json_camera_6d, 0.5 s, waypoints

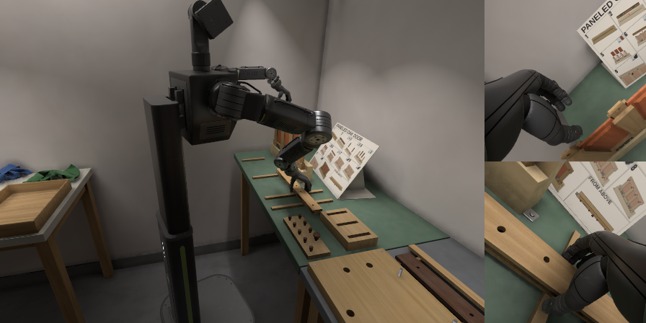R 275 137 1232, 1 92 40, 97 -10 21, 62, tips 12 2 105, 18 77 105, 4 76 105, -10 77 102, -23 79 90. L 250 -341 1523, -2 91 41, -99 3 -12, 31, tips 13 -18 105, 18 -61 106, 4 -61 106, -10 -61 102, -23 -63 92. Base. Camera 640, 0 -92 -39
{"right": {"position": [0.275, 0.137, 1.232], "rotation": [-0.232, -0.385, 0.893, 0.973, -0.097, 0.210], "gripper": 0.062, "thumb": [0.012, 0.002, 0.105], "index": [0.018, 0.077, 0.105], "middle": [0.004, 0.076, 0.105], "ring": [-0.010, 0.077, 0.102], "little": [-0.023, 0.079, 0.090]}, "left": {"position": [0.250, -0.341, 1.523], "rotation": [0.127, 0.413, -0.902, -0.992, 0.034, -0.124], "gripper": 0.031, "thumb": [0.013, -0.018, 0.105], "index": [0.018, -0.061, 0.106], "middle": [0.004, -0.061, 0.106], "ring": [-0.010, -0.061, 0.102], "little": [-0.023, -0.063, 0.092]}, "base": [0.000, 0.000, 0.000]}

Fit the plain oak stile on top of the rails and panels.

{"right": {"position": [0.275, 0.137, 1.232], "rotation": [-0.232, -0.385, 0.893, 0.973, -0.098, 0.210], "gripper": 0.046, "thumb": [0.012, 0.008, 0.105], "index": [0.018, 0.066, 0.105], "middle": [0.004, 0.067, 0.105], "ring": [-0.010, 0.067, 0.102], "little": [-0.023, 0.071, 0.092]}, "left": {"position": [0.250, -0.341, 1.523], "rotation": [0.127, 0.413, -0.902, -0.992, 0.034, -0.124], "gripper": 0.031, "thumb": [0.013, -0.018, 0.105], "index": [0.018, -0.061, 0.106], "middle": [0.004, -0.061, 0.106], "ring": [-0.010, -0.061, 0.102], "little": [-0.024, -0.063, 0.092]}, "base": [0.000, 0.000, 0.000]}
